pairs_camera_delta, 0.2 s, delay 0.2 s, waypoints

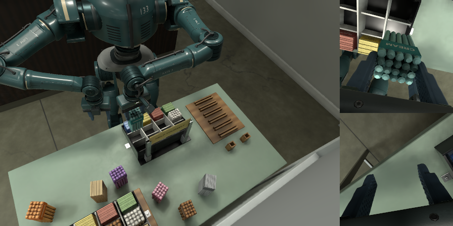R -316 18 955, -9 58 81, 99 -5 15, 60. L -138 4 822, -10 54 84, -85 39 -36, 53. Base. Camera 957, 10 -54 -83

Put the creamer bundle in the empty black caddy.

R: position x=-30 y=+34 z=-21 rotation rx=+1.1 ry=+1.9 rz=+3.1 | L: position x=-3 y=+14 z=+22 rotation rx=-0.3 ry=+0.2 rz=+0.2 grip=-5 | base forward=+0 left=+0 turn_left=+0.0
